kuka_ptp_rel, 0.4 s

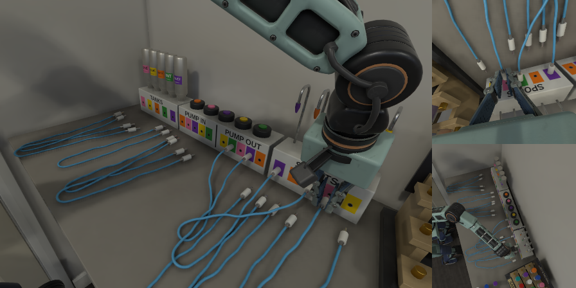R joints 22 49 -30 75 48 52 -68, 598 -379 928, 37 1 -93, -1 100 1, 12. Torso joints 335. Base. Camera 220 -419 1227, 65 56 -52, 68 -74 6

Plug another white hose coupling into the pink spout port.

PTP_REL {A1 -0.15, A2 0.88, A3 -0.07, A4 -1.70, A5 -0.27, A6 0.33, A7 1.05}
GRIP(0.5)
